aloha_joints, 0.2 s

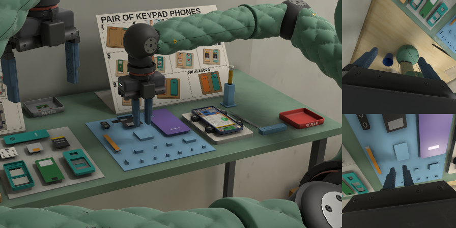R joints 103 36 -94 113 -79 90 -81, 681 -53 65, -1 -1 -100, -39 -92 1, 20. L joints 120 65 -83 120 -61 112 -118, 550 329 302, 0 0 -100, 0 -100 0, 110. Torso joints 490. Camera -111 798 604, 58 -71 -41, -77 -64 3
[2.087, 1.127, -1.440, 2.096, -1.057, 1.953, -2.056, 1.00, 1.797, 0.627, -1.640, 1.964, -1.379, 1.568, -1.408, 0.18, 0.490]

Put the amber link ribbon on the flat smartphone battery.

[2.088, 1.126, -1.439, 2.095, -1.055, 1.954, -2.055, 1.00, 1.783, 0.540, -1.639, 1.868, -1.392, 1.560, -1.419, 0.18, 0.489]
